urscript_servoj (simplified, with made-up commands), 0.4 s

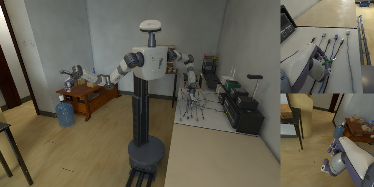R joints -44 15 104 109 8 -106 87, -190 -692 288, 5 -33 -94, -99 -13 0, 11, tips 17 28 106, 17 66 108, 7 43 74, -10 40 66, -21 39 59. L joints -36 78 -23 109 -29 10 108, 276 316 39, -15 -43 -89, -95 32 0, 0, tips 17 -37 106, 19 -55 109, 7 -45 62, -10 -43 56, -22 -41 50. Torso joints 828. Base. Camera 1029 -828 719, -75 54 -39, 59 81 -1
right: servoj([-0.7692, 0.2666, 1.8088, 1.9033, 0.1446, -1.8463, 1.5151])
right: rq_move(225)
right: set_thumb([0.017, 0.028, 0.106])
right: set_index([0.017, 0.066, 0.108])
right: set_middle([0.007, 0.043, 0.074])
right: set_ring([-0.010, 0.040, 0.066])
right: set_little([-0.021, 0.039, 0.059])
left: servoj([-0.6228, 1.3555, -0.4029, 1.9002, -0.5028, 0.1740, 1.8891])
left: rq_move(255)
left: set_thumb([0.017, -0.037, 0.106])
left: set_index([0.019, -0.055, 0.109])
left: set_middle([0.007, -0.045, 0.062])
left: set_ring([-0.010, -0.043, 0.056])
left: set_little([-0.022, -0.041, 0.050])
set_torso([0.828])
set_base([0.000, 0.000, 0.0000])

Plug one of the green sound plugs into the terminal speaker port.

right: servoj([-0.7692, 0.2671, 1.8077, 1.9038, 0.1436, -1.8475, 1.5158])
right: rq_move(224)
right: set_index([0.018, 0.066, 0.108])
right: set_ring([-0.010, 0.041, 0.066])
left: servoj([-0.6628, 1.3023, -0.3329, 1.9617, -0.3604, -0.0864, 1.9318])
left: rq_move(254)
left: set_thumb([0.020, -0.053, 0.096])
left: set_index([0.023, -0.038, 0.098])
left: set_little([-0.021, -0.041, 0.051])
